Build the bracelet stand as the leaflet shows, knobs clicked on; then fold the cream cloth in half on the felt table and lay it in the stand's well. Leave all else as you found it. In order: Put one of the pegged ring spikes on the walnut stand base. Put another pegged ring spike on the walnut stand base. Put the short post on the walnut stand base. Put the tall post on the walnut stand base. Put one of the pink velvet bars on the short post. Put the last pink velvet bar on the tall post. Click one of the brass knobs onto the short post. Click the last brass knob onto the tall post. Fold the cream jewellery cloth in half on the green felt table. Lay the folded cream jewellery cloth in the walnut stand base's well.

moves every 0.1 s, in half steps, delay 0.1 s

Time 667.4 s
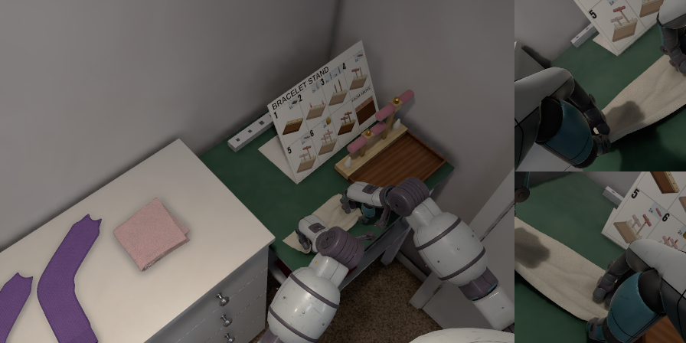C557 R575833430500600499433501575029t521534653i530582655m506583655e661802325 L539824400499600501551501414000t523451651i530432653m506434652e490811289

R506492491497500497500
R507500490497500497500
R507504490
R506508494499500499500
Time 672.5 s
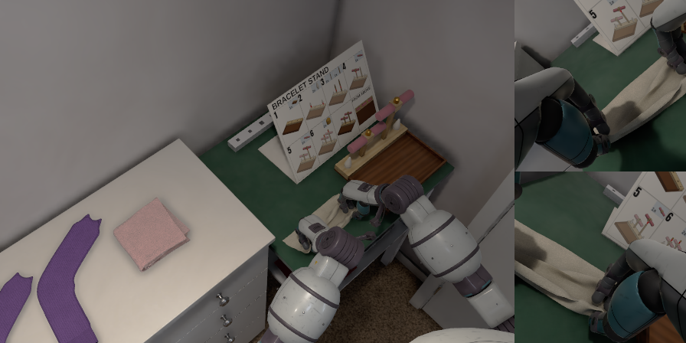C557 R572836433500600499434501575010t522542653i530574655m506572654e657803327 L539824400499600501551501414000t523451651i530432653m506434652e490811289

R497504503t500504500i500494500m500495500
R499504501t500504500i500494500m500495500
Rt500504500i500494500m500495500
Rt500505500i500493499m500495500
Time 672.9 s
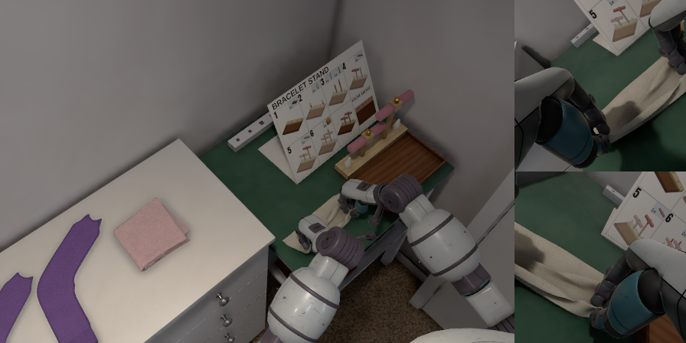C557 R572835434500600499434501575001t522546653i530569655m506567655e657803327 L539824400499600501551501414000t523451651i530432653m506434652e490811289

Rt499505500i500493499m500495500
Rt500506500
Rt500509497i499493497m500497498
Rt501516495i499488496m500494497
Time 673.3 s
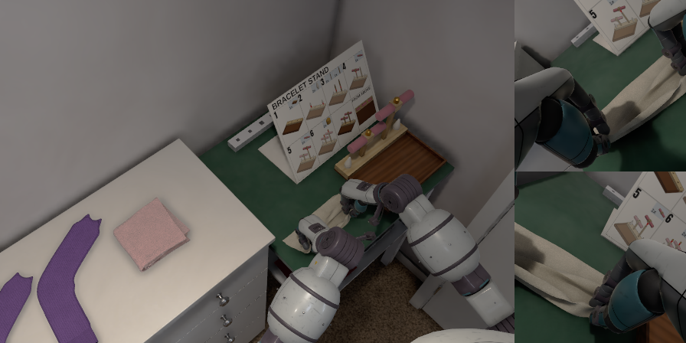C557 R572835433500600499433501575000t522547655i530565656m506563655e657803327 L539824400499600501551501414000t523451651i530432653m506434652e490811289

Rt502522492i499484494m501492496
hold
hold
Rm500493497
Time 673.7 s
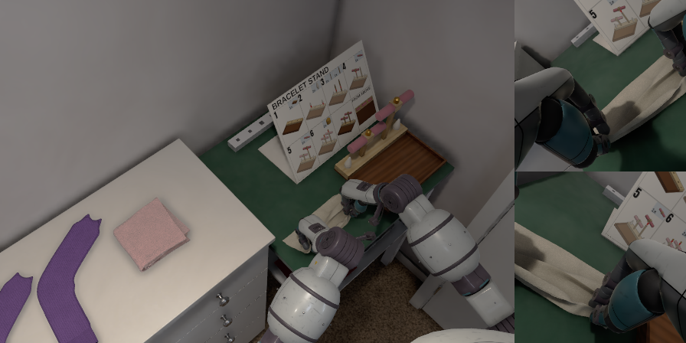C557 R572835433500600499434501575000t521548654i532563655m506561655e657803327 L539824400499600501551501414000t523451651i530432653m506434652e490811289

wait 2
R501502501
R501498501
R501494501
R500490500
R499486501 L499498501
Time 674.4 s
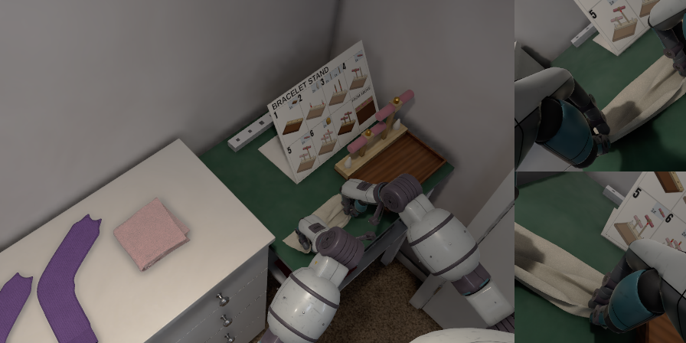C557 R572835434501600499434501575000t521548654i532563655m506561655e657802328 L539824400499600501551501414000t523451651i530432653m506434652e490811289

R499484501 L499496501
R499482501 L497494503
R500478500 L496492504
R499472501 L493488507
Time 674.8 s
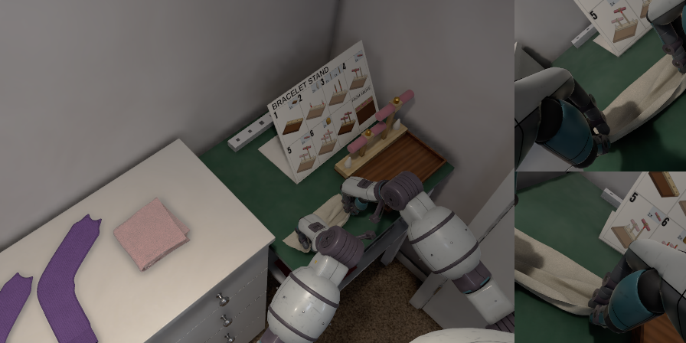C557 R571831434501600499434501575000t521548654i532563655m506560655e657802329 L539823401499600501551501414000t523451651i530432653m506434652e489811290

R499468501 L494484509
R499466501 L493482510
R499466501 L492482509
R499468501 L492484509
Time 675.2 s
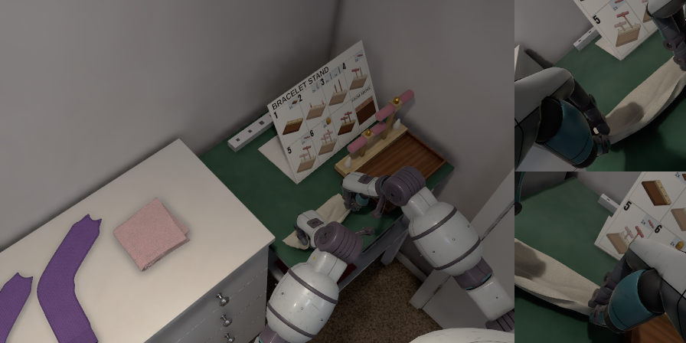C557 R571825434501600499433501575000t521548654i532563655m506560655e657800331 L537820403499600501551501414000t523451651i530432653m506434652e489810292

R499472501 L493486507
R501478501 L494490506
R501486501 L496492504
hold
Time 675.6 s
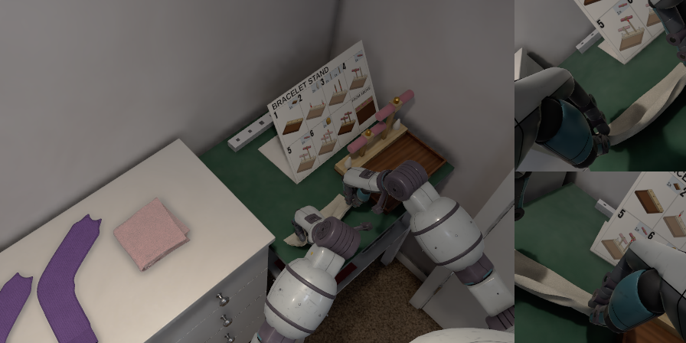C557 R571819434501600499433501575000t521548654i532563655m506560655e657799333 L536817404499600501551501414000t523451651i530432653m506434652e489809294

hold
hold
R501476504506504506500 L501476504507502504500
R504450510513508510500 L504452510514504508500
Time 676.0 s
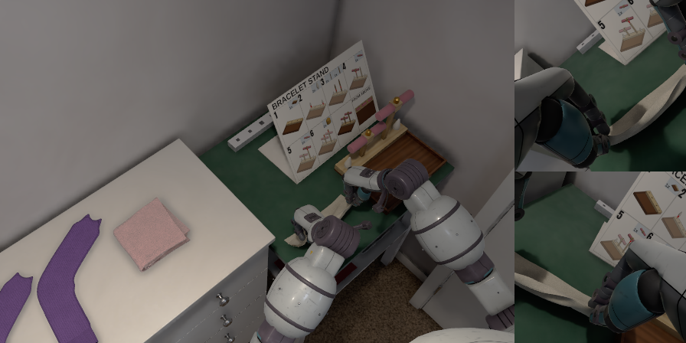C557 R571818435499600500434499575000t521548654i532563655m506560655e658799333 L536816404499600502550502414000t523451651i530432653m506434652e489809294

R514424520521514515500 L513428521521508513500e486482528
R526418528526516520500 L524422530526510514500e489480537
R543422542528520520500 L540426545530512512500e498480542
R558440555528524514500 L557442553530514510500e510482541
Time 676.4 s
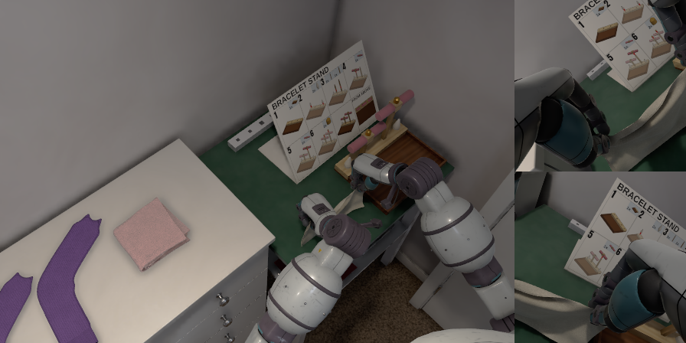C557 R575802441488598517444479580000t521548654i532563655m506560655e660800330 L540801411490598519544522413000t523450651i530432653m506434652e487805301

R571462562524524510500 L571462562526516508500
R578476566523524508500 L575476566523518505500
R583490570520522505500 L580490567520518503500
R583496570520522505500 L580496570520516503500e533484538
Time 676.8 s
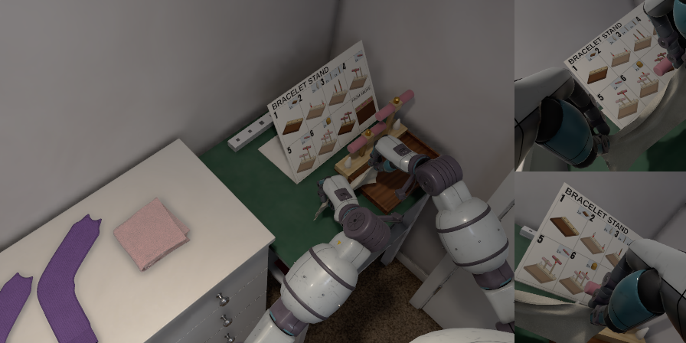C557 R588796453486594532458465584000t521548654i532562655m506560655e662801327 L552795423488593534533536413000t523450651i530432653m506434652e491803307

R578496571518522504500 L581498571518514501500e536480541
R577502573517520503500 L577502573517514500500e536478541
R576502577516520501500 L576504574516514498500e540480539
R574504579516520498500 L573504577516514498500e540478539
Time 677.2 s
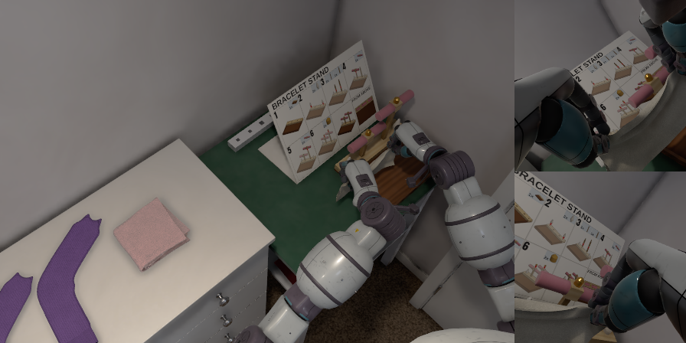C557 R606795471489588545472453584000t521548654i532562655m506560655e662801327 L570794440491588547524547415000t523450651i530432653m506434652e500798318

R570510580517522500500 L570510580516516498500e537476536
R564514580517524500500 L566514581517516500500e531472537
R553522577514518500500 L554524579514512500500e517460548
R539528572510508499500 L542530572510506499500e505448558
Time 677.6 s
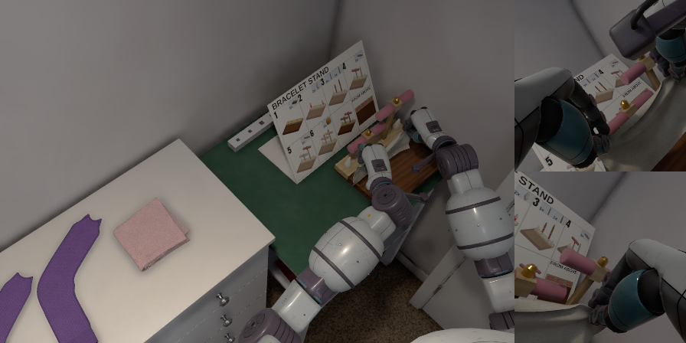C557 R619797487496583555484445582000t521548654i532562655m506560655e656801332 L583796457495583556515556418000t523450651i530432653m506434652e507791327

R526530559507502499500 L523528559507502499500e495446554
R513526544506500500500 L513526544e493456541
R502518521 L503516523503502497500e492476523
hold
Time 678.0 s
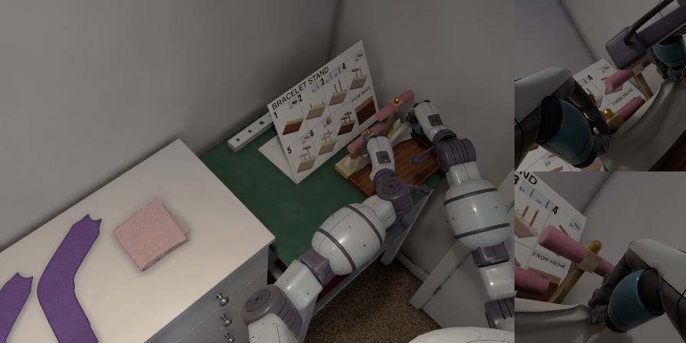C557 R622803497496582558484442580000t521548654i532562655m506560655e655798337 L587801467495581558515558420000t523450651i530432653m506434652e506783336

R499500499 L499500499501500499500
hold
hold
hold
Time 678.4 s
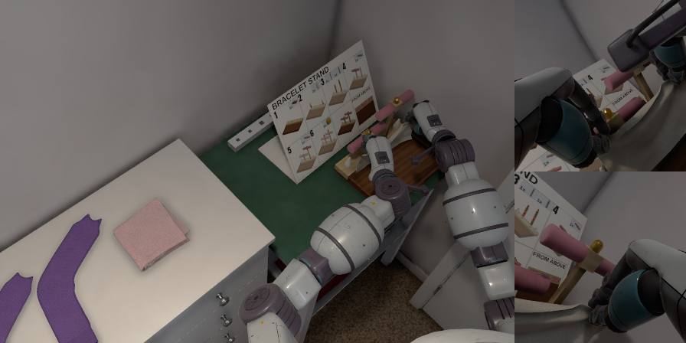C557 R622802497496581558484442580000t521548654i532562655m506560655e655798336 L587801466496581559515559420000t523450651i530432653m506434652e506783336

hold
hold
L499498499
R499498501
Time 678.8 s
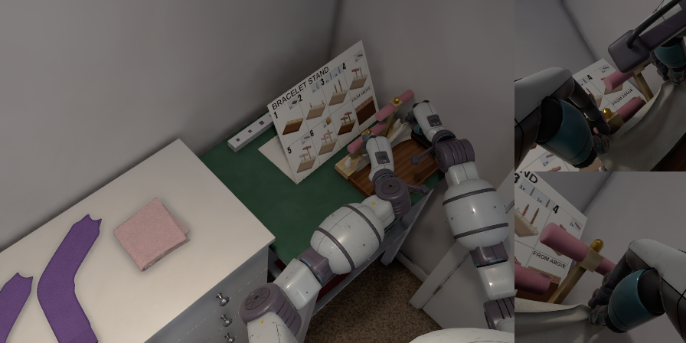C557 R622802497496581558484442580000t521548654i532562655m506560655e655798337 L587801466496581559515559420000t523450651i530432653m506434652e506783336

R499498501 L500498500
hold
hold
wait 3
R501512499 L500510500e494496503
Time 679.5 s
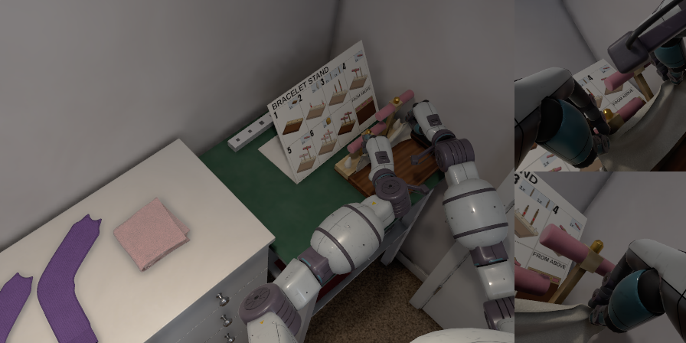C557 R622802497496581558484442580000t521548654i532562655m506560655e655798337 L587801466496581559515559420000t523450651i530432653m506434652e506783336

R504522496 L503522497e490492507
R511532489 L507530490e489490509
R518530481 L517530480497502500500e496498501
R524528473499500499500 L524528473e504506496
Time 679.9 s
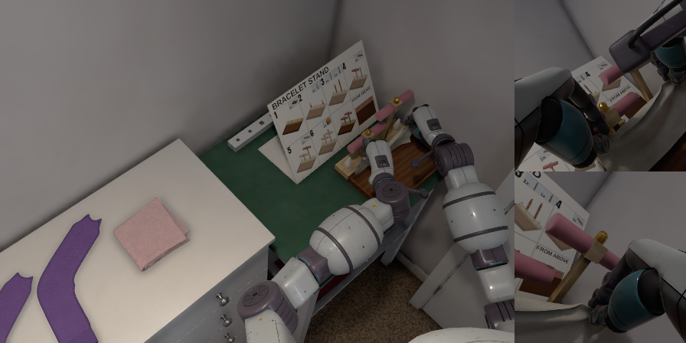C557 R624808495496581558484442580000t521548654i532562655m506560655e656799334 L588806465496581559515558420000t523450651i530432653m506434652e504781337

R527526467497500500500 L528528469496500499500e504502499
R525530469494500500500 L527528470496500499500e501492507
R522532474494500500500 L522530474493500499500e503492506
R521538479493500499500 L521538476492500500500e504490507
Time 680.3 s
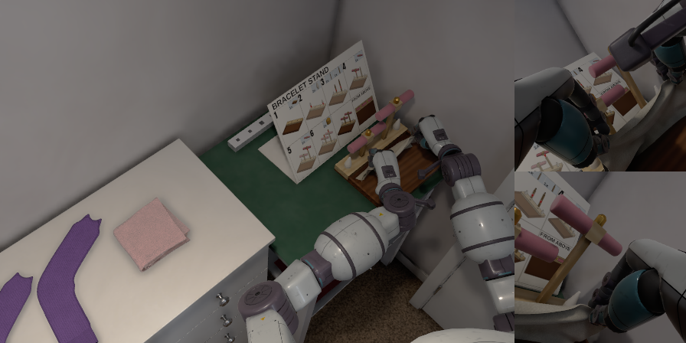C557 R629812489497583556484444581000t521548654i532562655m506560655e660801329 L593811459497582557515557419000t523450651i530432653m506434652e505781337

R520542477493500499500 L521540476490500499500e502486513
R520538477490500499500 L521536479491500497500e499478518
R520536477490500499500 L518538479490500499500e500478520
R521538479489500497500 L518538479490500499500e503476520
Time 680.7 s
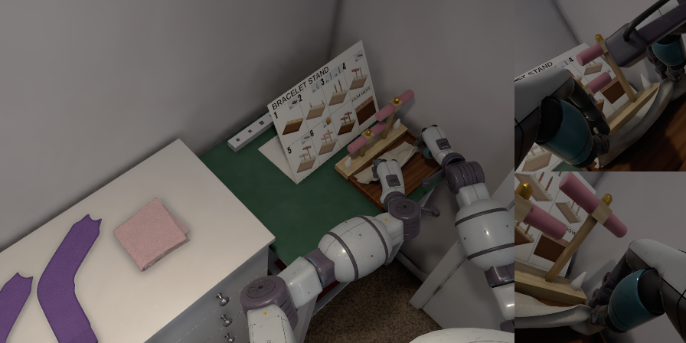C557 R633820485497586551484449584000t521548654i532562655m506560655e663801325 L597819454498585552516552416000t523450651i530432653m506434652e505779339

R520540477489500497500 L518536479487500499500e506478517
R518532481490500499500 L518532479490500499500e510488510
R515528481 L517530480493500499500e511500500
R513524484494500500500 L514526483493500499500
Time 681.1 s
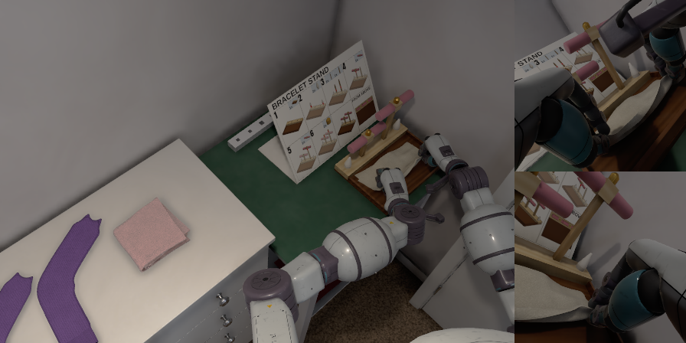C557 R637828480499589545483455588000t521548654i532563655m506560655e667801323 L601826450498589547516546413000t523450651i530432653m506434652e507775342

R510516487 L510516490
R506506494 L504506496
hold
hold
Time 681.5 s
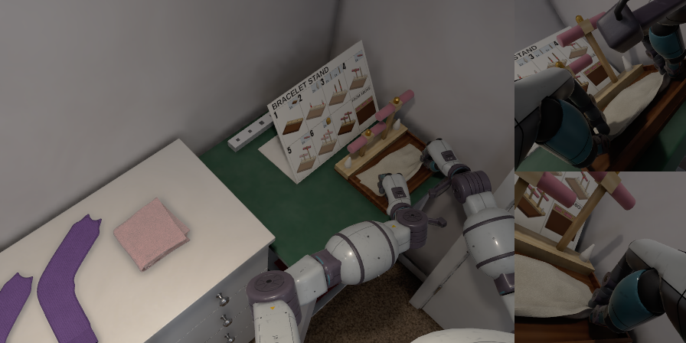C557 R638831478499590544483457588000t521548654i532563655m506560655e669801321 L603830448499590544516544412000t523450651i530432653m506434652e508776341

hold
hold
R494492506503498497500 L496492504
R489480511506496494500 L492482511503500500500
R483468517508494489500 L486470517506500500500
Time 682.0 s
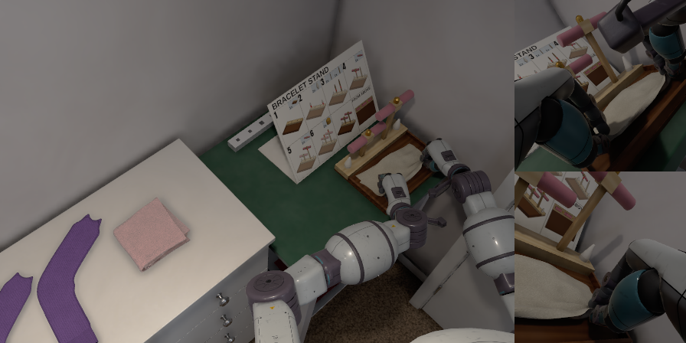C557 R638830479499589545482456588000t521548654i532563655m506560655e669800321 L602829448499590544516544412000t523450651i530432653m506434652e508776342

R482462521511492489500 L483466520507500501500
R480460523513490490500 L480464520507500501500
R480460523514490491500 L482464521510500501500e483484511
R478460523515488493500 L482466521510500501500
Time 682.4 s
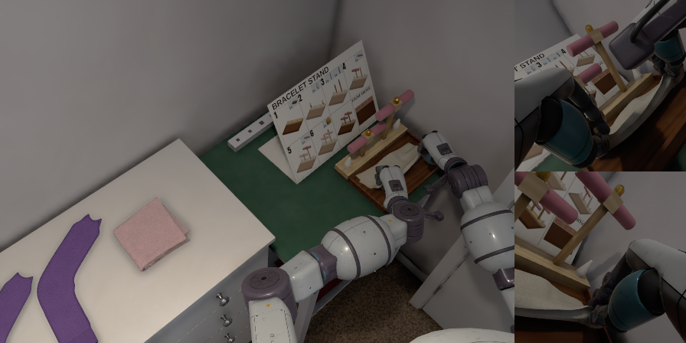C557 R634822483503585552473451583000t521548654i532563655m506560655e669798325 L599822452498587548516548414000t523450651i530432653m506434652e504773343

R478458526515488493500 L480464523510500501500
R478460526516488496500 L480468523509498503500
R475464526517490497500 L480470523509496503500
R475464526518490498500 L480470523510496501500
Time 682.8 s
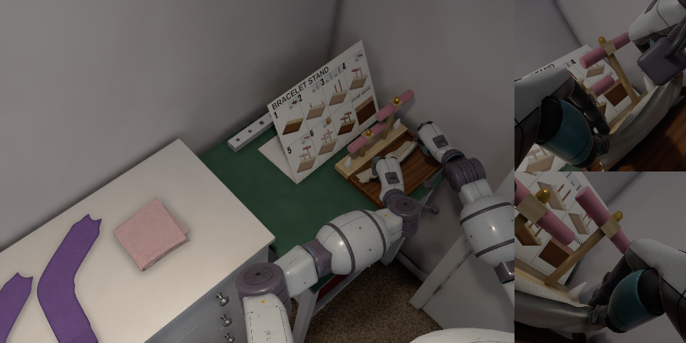C557 R629814489502579561465443575000t521548654i532562655m506560655e671795329 L595815457496584554516554417000t523450651i530432653m506434652e502771345

R476466527518490498500 L479472524510496501500e494486509
R479470527516492498500 L480474523510494501500e499486510
R478478526510494499500 L485478521509494503500
R480486520507496499500 L487488516507494501500
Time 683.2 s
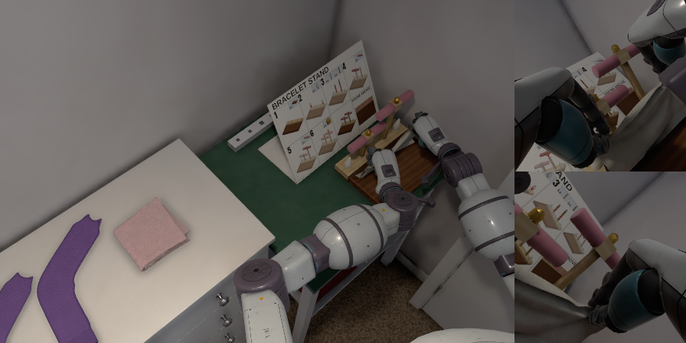C557 R624807494499572570460436565000t521548654i532562655m506560655e671793333 L591809462494580559518560422000t522450651i530432653m506434652e502768346

R486488517506498500500 L490488513
R492494509 L494492506
L499498501500498500500
L500500500
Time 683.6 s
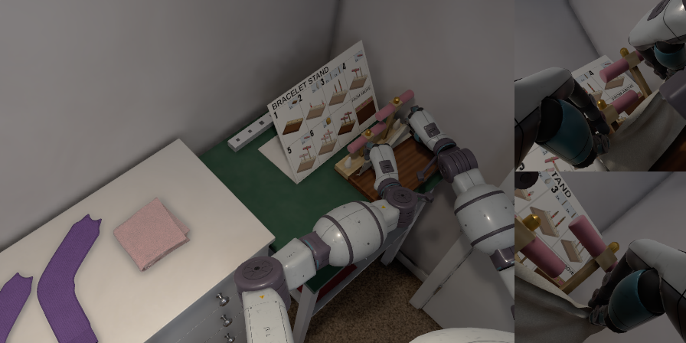C557 R622805497498570572459434563000t521548654i532562655m506560655e670792335 L589807464492579561519561424000t522450651i530432653m506434652e502768347

hold
hold
hold
hold
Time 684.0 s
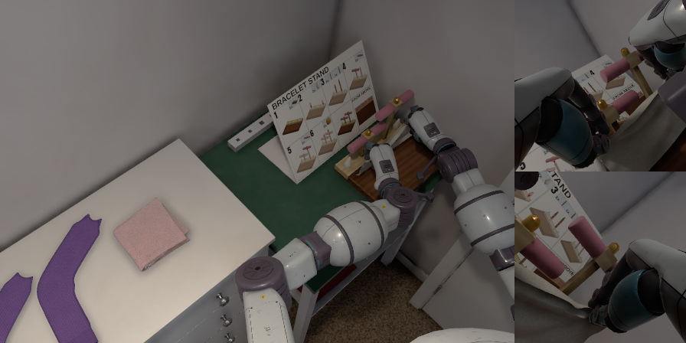C557 R622805497498570572459434563000t521548654i532562655m506560655e670792335 L589807464491579561520561424000t522450651i530432653m506434652e502768347

hold
hold
L506506494500502500500
R500502497 L511512489497504500500
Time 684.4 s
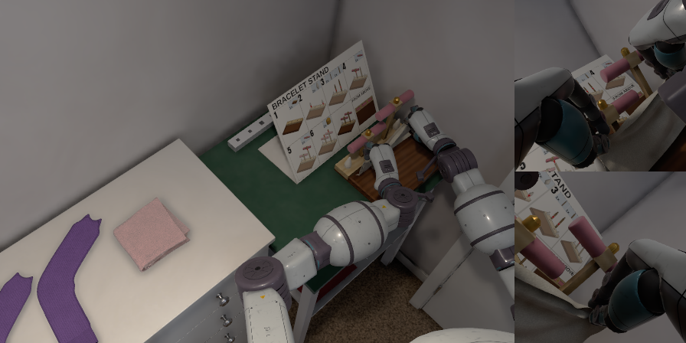C557 R622805497498570572459434563000t521548654i532562655m506560655e670792335 L589807464492579561520561424000t522450651i530432653m506434652e502768346

R499504496 L514520483496506499500
R497506494503500500500 L517522480496508499500
R494504494 L518528479496510499500
R496506493 L520528480494510497500e494506494
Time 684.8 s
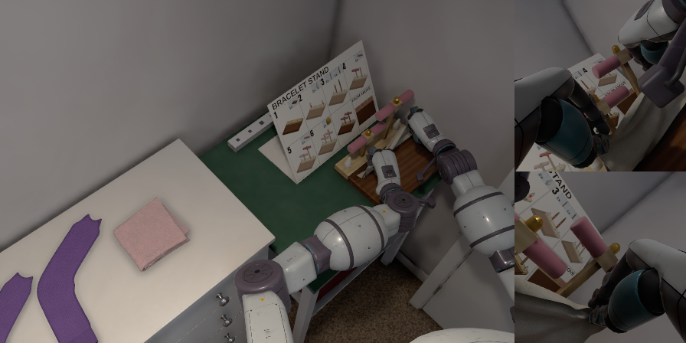C557 R621806496498569572459434562000t521548654i532562655m506560655e669793334 L593812460495580559516559421000t522450651i530432653m506434652e502771345

R496502493 L515528484496510496500e493504496
R497506494 L514524486496508496500
R497506494 L510522487497506497500
R497502497 L508512491497504497500
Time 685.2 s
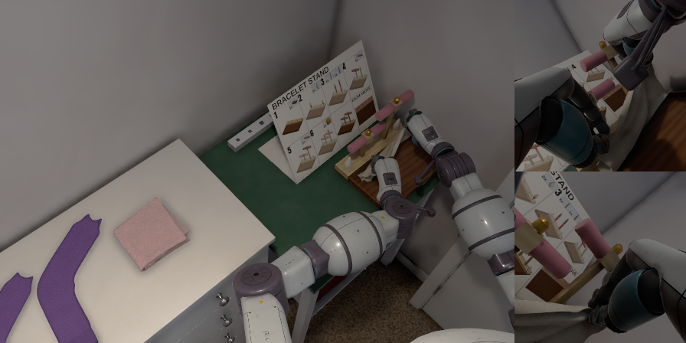C557 R620807495499569572459433562000t521548654i532562655m506560655e668794332 L596817457500582557513557419000t522450651i530432653m506434652e501772344

R497500497 L504508496
hold
hold
hold
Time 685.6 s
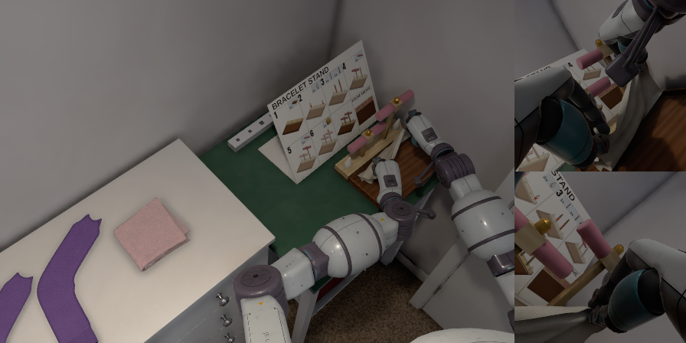C557 R620807495498569573459433562000t521548654i532562655m506560655e668795332 L597818456501583556513556418000t522450651i530432653m506434652e501772343

hold
hold
hold
R503502497497500500500 L504498496
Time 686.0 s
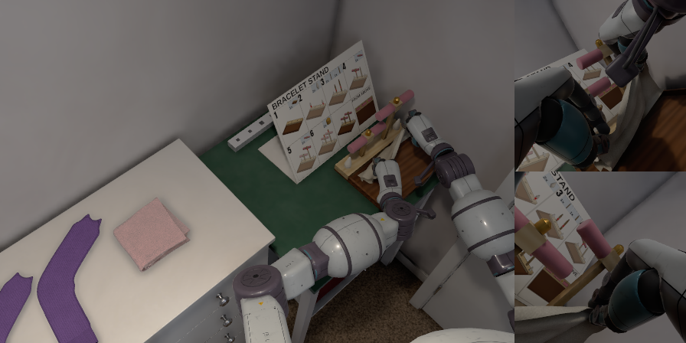C557 R620807495498569572459433562000t521548654i532562655m506560655e668795332 L597818456501583556513556418000t522450651i530432653m506434652e501772343

R504506496 L510498490499502499500
R506510491497502500500 L515500484496502499500
R508514489496502499500 L518504481493500499500
R510514487496502499500 L518506481493500499500
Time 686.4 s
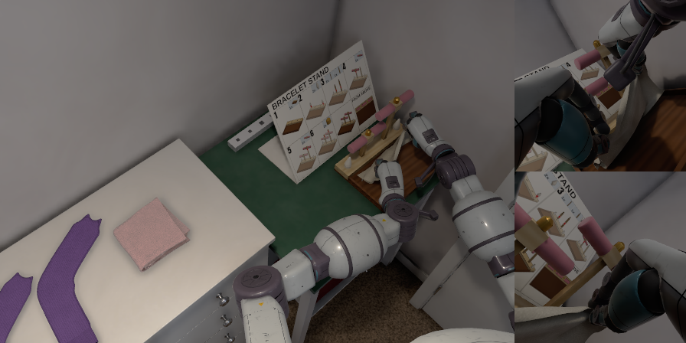C557 R621809493499571571459435564000t521548654i532562655m506560655e669795331 L599818454503584554513553416000t522450651i530432653m506434652e502773343

R513510487496502499500 L515508484494500500500
R508512489494502500500 L511510489
R507508493 L507508493497500500500e503498503
R503504497497500500500 L503504497
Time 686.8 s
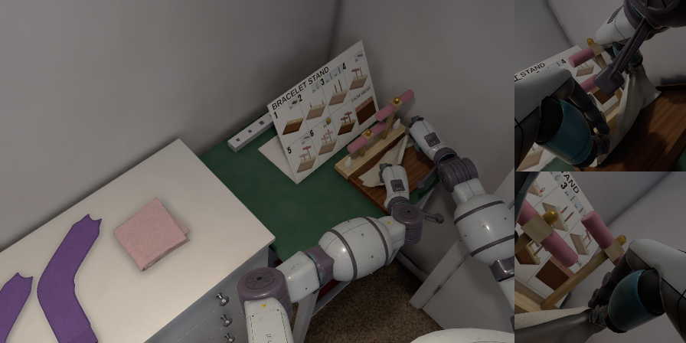C557 R623811491500573569460437567000t521548654i532562655m506560655e669796329 L602820451503585552513551415000t522450651i530432653m506434652e503774342

R501502499
hold
hold
hold
hold
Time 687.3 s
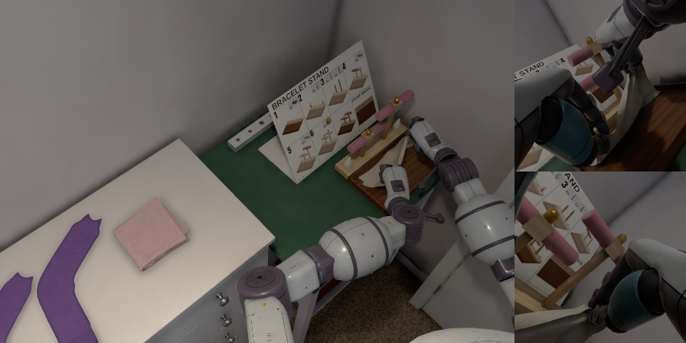C557 R623811490500573568460438567000t521548654i532562655m506560655e670796329 L602820451503586551513551415000t522450651i530432653m506434652e503774343

hold
R501502501
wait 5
R496496504501500499500 L496496501
R492492509503500500500 L492494506503500500500
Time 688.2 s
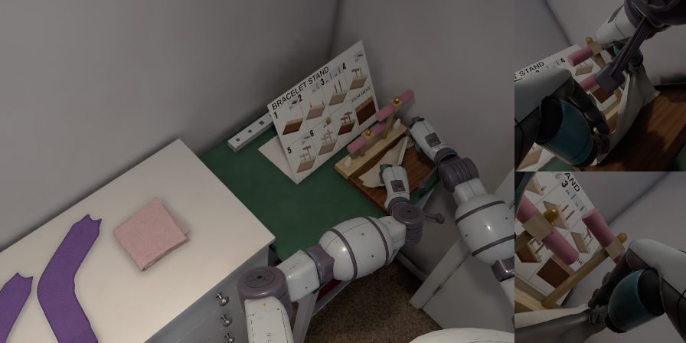C557 R624811491500573568460438567000t521548654i532562655m506560655e670795329 L602820451503586551513551415000t522450651i530432653m506434652e503773343

R485490516506500500500 L487490510
R482492519507498501500 L486492511506500500500
R479500519509496503500 L489492511506502500500
R485510516509496503500 L492498509504504499500
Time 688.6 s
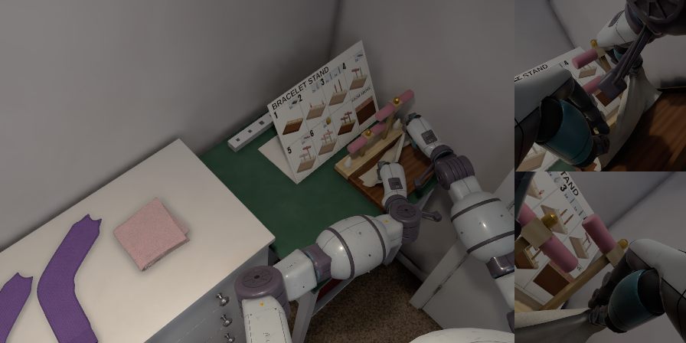C557 R620809494499570571459434564000t521548654i532562655m506560655e667795332 L599818453503584554512553416000t522450651i530432653m506434652e501773343

R490522510506498503500 L496500504503504497500
R497522506
R500520503 L500502500
R501514501
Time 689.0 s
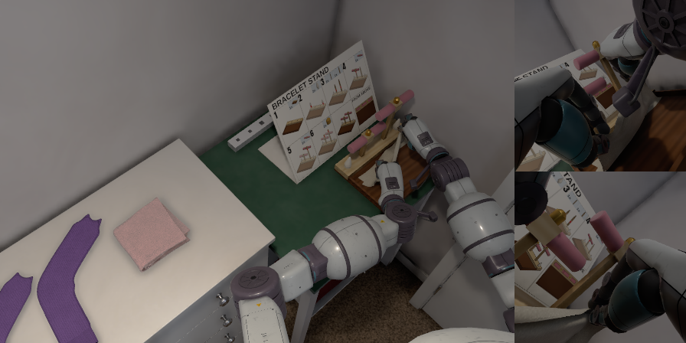C557 R619814496498568573460432562000t521548654i532562655m506560655e666796333 L599818454505583555512554417000t522450651i530432653m506434652e500773343

hold
hold
hold
R507500493496500499500 L503500497
R515500484493502499500 L504500496
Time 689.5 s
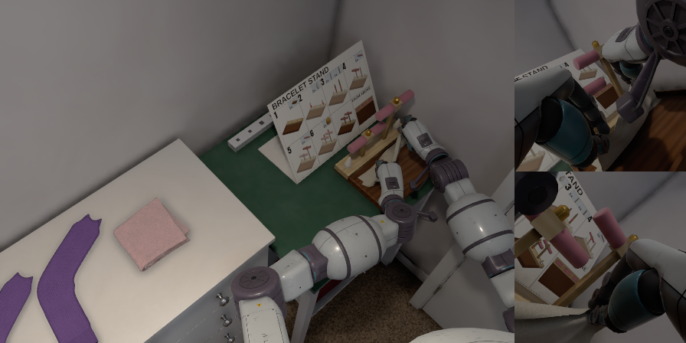C557 R619815496497568573460433562000t521548654i532562655m506560655e666796332 L599818454505583555512554417000t522450651i530432653m506434652e500773343

R525498477491504497500 L507500493499500501500
R529500473490504496500 L508500491496500501500
R534498471489504494500 L507502493
R535496473487504496500 L506504494496498501500
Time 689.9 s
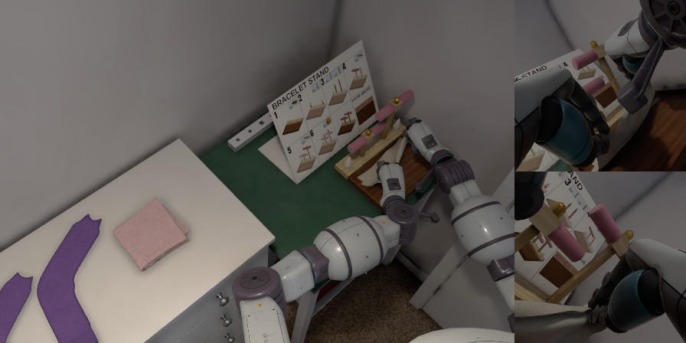C557 R624815491501573569459438567000t521548654i532562655m506560655e670796329 L600818452504584554511553416000t522450651i530432653m506434652e501773343

R534496474489502497500 L503508494496496501500
R531496477491502497500 L504504496496496501500
R524498481493502499500 L503504497
R518500487494502497500 L503502497497498500500e504494504
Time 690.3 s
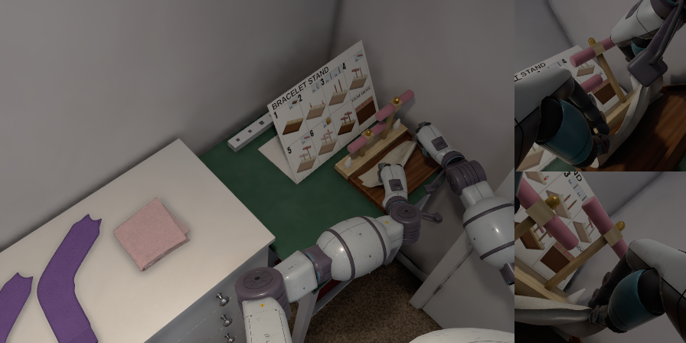C557 R631814486504577563459443571000t521548654i532562655m506560655e676794325 L601819451503586552513551415000t522450651i530432653m506434652e503774343

hold
hold
hold
hold
